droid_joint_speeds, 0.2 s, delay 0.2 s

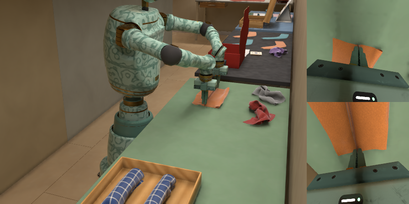R joints 93 32 -106 102 -125 85 -42, 468 -131 825, 0 0 -100, 100 0 0, 2. L joints 89 34 -100 99 105 -91 3, 481 144 826, 0 0 -100, 100 -2 0, 2. Torso joints 288. Base. Camera 803 -1813 1512, -32 87 -38, 94 35 0

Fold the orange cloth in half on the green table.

[-0.02, 0.01, -0.02, 0.09, -0.06, 0.00, 0.10, 0.96, -0.02, 0.04, -0.02, 0.11, -0.06, 0.02, 0.08, 0.98, 0.000, 0.000, 0.000, 0.00]
